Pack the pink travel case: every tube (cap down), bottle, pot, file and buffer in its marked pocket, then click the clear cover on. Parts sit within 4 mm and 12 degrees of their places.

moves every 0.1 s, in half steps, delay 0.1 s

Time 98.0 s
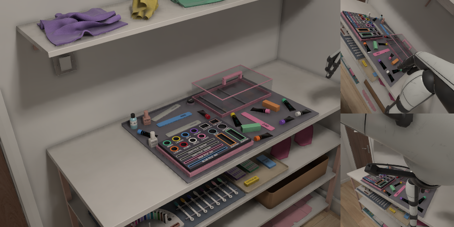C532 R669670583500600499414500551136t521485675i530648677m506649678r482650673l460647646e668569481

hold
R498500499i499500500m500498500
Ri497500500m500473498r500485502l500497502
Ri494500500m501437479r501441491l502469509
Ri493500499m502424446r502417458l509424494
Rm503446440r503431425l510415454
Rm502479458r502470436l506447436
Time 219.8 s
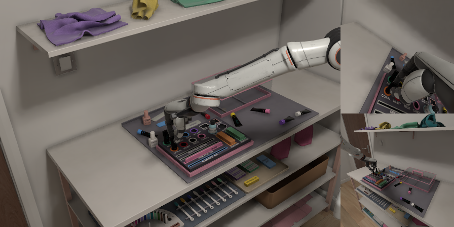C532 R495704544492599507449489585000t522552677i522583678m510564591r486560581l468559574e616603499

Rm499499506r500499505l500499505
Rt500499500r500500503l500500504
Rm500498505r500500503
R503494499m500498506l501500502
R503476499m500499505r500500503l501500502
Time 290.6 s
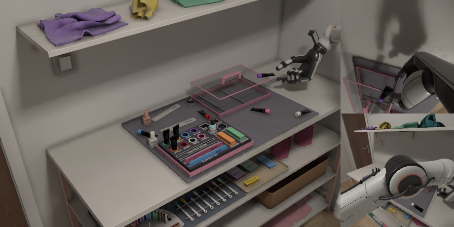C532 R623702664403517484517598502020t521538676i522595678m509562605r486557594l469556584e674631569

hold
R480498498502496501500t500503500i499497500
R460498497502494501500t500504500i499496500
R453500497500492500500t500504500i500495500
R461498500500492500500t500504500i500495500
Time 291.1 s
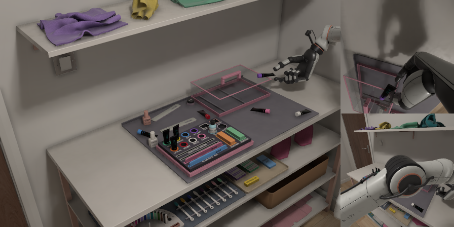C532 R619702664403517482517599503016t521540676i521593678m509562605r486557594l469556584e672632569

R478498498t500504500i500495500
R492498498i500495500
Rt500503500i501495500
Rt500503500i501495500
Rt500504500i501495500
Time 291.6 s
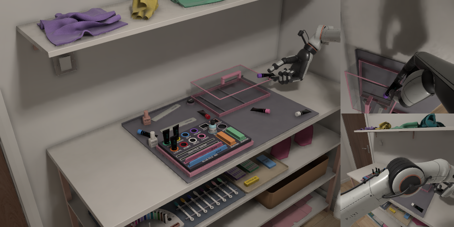C532 R613703664404517478517599504007t521545676i522586678m509562606r486557594l469556584e670634571

Rt500504500i500495500
Rt500504500i500495500
Rt500504500i501495500
Rt500504500i501494500
Rt499500500i500498500
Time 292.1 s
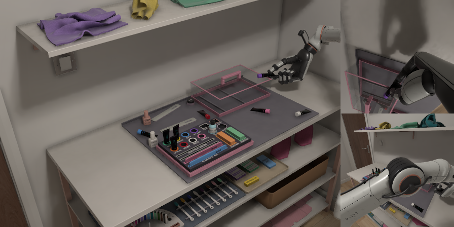C532 R613703664404517479517599504000t522551677i523579679m509562606r486557594l469556584e670634571

Rt500505498i501494497m500500499r500500499
Rt501511496i502489495m500499495r500500496l501500496
Rt502515495i503486494l501501496
Ri502486495m500500495r500500496
Rm500500495r500500496l501501497
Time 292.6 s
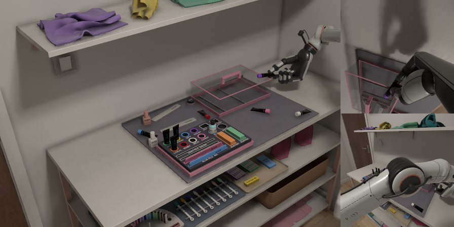C532 R613702664404517479517599504000t522553676i524576678m509561602r486557590l470556581e670634571

Rr500500496l501501497
Rm500500496r500501496l500501497
Rm500500496r500501496l500501497
hold
Rm500500496r499501496l500501497
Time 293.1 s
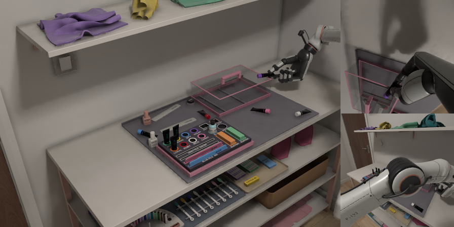C532 R613702664404517479517599504000t522553676i523576678m509562595r486558584l470558576e670634571

R501488498
R501472498m500501497r499502498l500501497
R502454478501498498500
R499446443502496497500i502487495m500502498r500502499
R499448413502494497500
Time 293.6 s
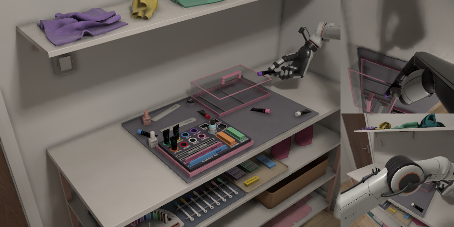C532 R613697662404517478517598504000t522552676i523576678m509563590r486559580l469560572e670630569

R498456391501494494500
R498464380501492494500
R496466376502488492500
R487466375504482489500
R470468379507472481500
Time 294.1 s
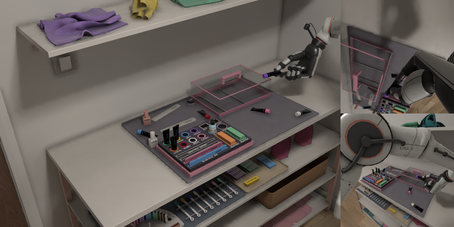C532 R613687633406522474521598507000t522552676i523575678m509564589r486560580l469560572e669604546

R450474386514460473500
R430480399521450469500
R418484411527444467500
R412488421531442468500
R412490426536444471500
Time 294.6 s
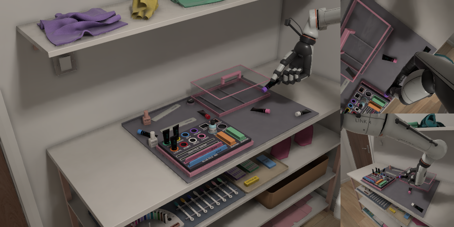C532 R599682604428548451536587533000t522552676i523575678m509564589r486560580l469560572e661592525

R412490426538446476500
R414492425539448482500
R414492422543450486500
R418492420545450492500
R419492418543450498500
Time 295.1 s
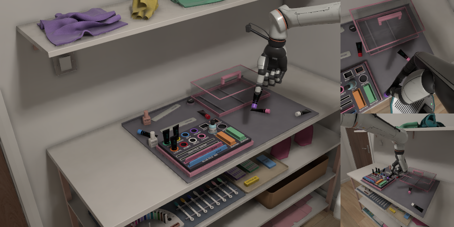C532 R578682584470580449524559577000t522552676i523575678m509564589r486560580l469560572e655588509

R422496420543452503500
R422496420544454508500
R419500425544454512500
R414506437541454518500
R404516461535458519500
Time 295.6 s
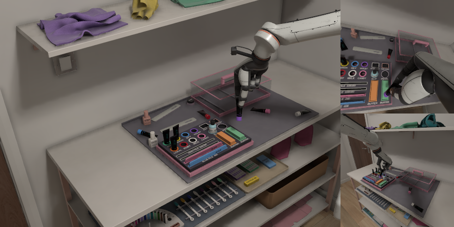C532 R556682564487596477481520596000t522552676i523575678m509564589r486560580l469560572e661585496

R398528499526466518500
R395540535517476518500
R400544561511486513500
R417538567505492510500
R440528557504496509500
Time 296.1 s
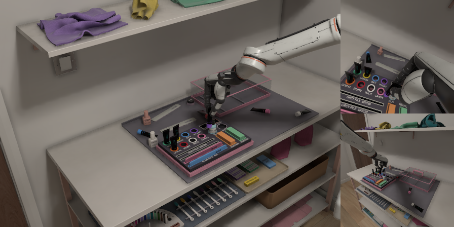C532 R528690567480598495452495588000t522552676i523575678m509564589r486560580l469560572e646588502

R466516540t503514496i502488496r500501499
R488506521
R501500510
hold
hold
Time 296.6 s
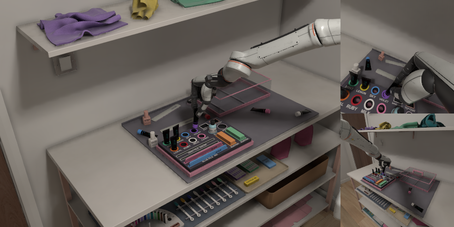C532 R518695575476597496450492586000t522553676i523576678m509564589r486561579l469560572e637593508

hold
hold
R504498505
hold
hold
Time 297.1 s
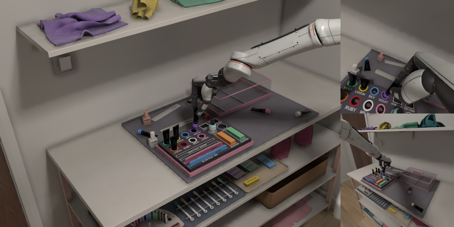C532 R519694575476597496451491587000t522553676i523576678m509564589r486561579l469560572e637593508

hold
R503512502503500507500
R504524500506502513500
R504524498
R502512497
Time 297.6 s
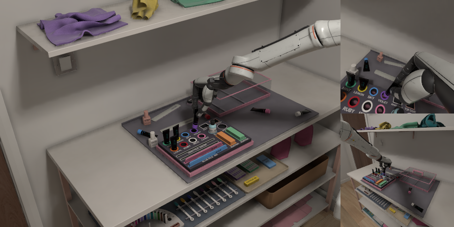C532 R519697576472596498452487587000t522553676i523576678m509564589r486561579l469560572e637592508

R500506500503500499500
R502504501505500496500
R500502500505500491500
R497502498507500488500
R491504495511500486500
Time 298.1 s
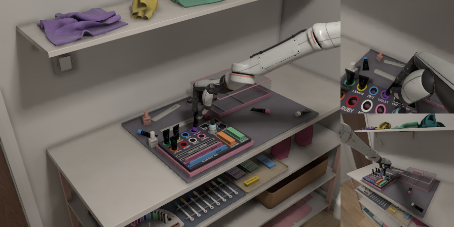C532 R518700576473596501452486586000t522553676i523576678m509564589r486561579l469560572e636593508

R489502491512500484500
R488506488511500486500
R488510488511500486500
R494514491506500490500
R500518496
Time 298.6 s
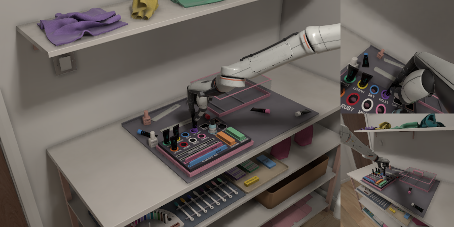C532 R516700575486598511450483585000t522553676i523576678m509564589r486561579l469560572e630595507

R504524498
R505528499
R504524500
Rt500513495i503485494
R506508501
